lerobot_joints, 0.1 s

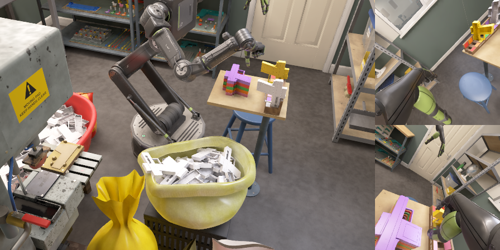R joints 57 25 -29 88 85 -90 -41, 517 -82 188, 8 21 -97, 9 97 22, 36, tips 15 12 125, 15 82 126, 6 43 74, -10 40 66, -21 39 60. L joints 90 89 -60 131 85 -85 42, 366 340 261, 0 0 -100, -100 0 0, 96, tips 15 12 123, 21 -106 124, 4 -106 125, -13 -107 122, -28 -104 102. Torso joints 331. Base. Camera 899 -1493 975, -34 68 -65, 88 48 4
{"right_j1.pos": 57.2, "right_j2.pos": 24.7, "right_j3.pos": -28.5, "right_j4.pos": 88.5, "right_j5.pos": 84.6, "right_j6.pos": -89.8, "right_j7.pos": -40.7, "right_grip.pos": 37, "right_thumb_x.pos": 14.9, "right_thumb_y.pos": 11.7, "right_thumb_z.pos": 124.7, "right_index_x.pos": 15.3, "right_index_y.pos": 82.1, "right_index_z.pos": 125.6, "right_middle_x.pos": 6.5, "right_middle_y.pos": 43.2, "right_middle_z.pos": 73.9, "right_ring_x.pos": -9.9, "right_ring_y.pos": 39.8, "right_ring_z.pos": 65.9, "right_little_x.pos": -21.1, "right_little_y.pos": 38.8, "right_little_z.pos": 59.5, "left_j1.pos": 90.2, "left_j2.pos": 89.1, "left_j3.pos": -59.8, "left_j4.pos": 131.5, "left_j5.pos": 85.3, "left_j6.pos": -85.4, "left_j7.pos": 42.4, "left_grip.pos": 100, "left_thumb_x.pos": 15.1, "left_thumb_y.pos": 12.0, "left_thumb_z.pos": 123.1, "left_index_x.pos": 21.1, "left_index_y.pos": -105.7, "left_index_z.pos": 124.2, "left_middle_x.pos": 4.0, "left_middle_y.pos": -106.2, "left_middle_z.pos": 125.3, "left_ring_x.pos": -12.5, "left_ring_y.pos": -106.9, "left_ring_z.pos": 121.5, "left_little_x.pos": -28.1, "left_little_y.pos": -104.4, "left_little_z.pos": 102.2, "t1.pos": 331.5, "forward.pos": 0.0, "left.pos": 0.0, "turn_left.pos": 0.0}

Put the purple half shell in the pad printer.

{"right_j1.pos": 50.6, "right_j2.pos": 29.8, "right_j3.pos": -29.1, "right_j4.pos": 102.2, "right_j5.pos": 78.7, "right_j6.pos": -85.4, "right_j7.pos": -46.2, "right_grip.pos": 37, "right_thumb_x.pos": 15.6, "right_thumb_y.pos": 11.8, "right_thumb_z.pos": 124.7, "right_index_x.pos": 15.3, "right_index_y.pos": 82.1, "right_index_z.pos": 125.6, "right_middle_x.pos": 6.5, "right_middle_y.pos": 43.2, "right_middle_z.pos": 74.0, "right_ring_x.pos": -9.9, "right_ring_y.pos": 39.9, "right_ring_z.pos": 66.1, "right_little_x.pos": -21.0, "right_little_y.pos": 39.4, "right_little_z.pos": 58.8, "left_j1.pos": 90.2, "left_j2.pos": 89.1, "left_j3.pos": -59.8, "left_j4.pos": 131.4, "left_j5.pos": 85.2, "left_j6.pos": -85.4, "left_j7.pos": 42.4, "left_grip.pos": 100, "left_thumb_x.pos": 15.1, "left_thumb_y.pos": 12.0, "left_thumb_z.pos": 123.1, "left_index_x.pos": 21.1, "left_index_y.pos": -105.6, "left_index_z.pos": 124.2, "left_middle_x.pos": 4.0, "left_middle_y.pos": -106.2, "left_middle_z.pos": 125.3, "left_ring_x.pos": -12.5, "left_ring_y.pos": -106.9, "left_ring_z.pos": 121.5, "left_little_x.pos": -28.1, "left_little_y.pos": -104.4, "left_little_z.pos": 102.2, "t1.pos": 331.5, "forward.pos": -0.1, "left.pos": 0.2, "turn_left.pos": 0.0}
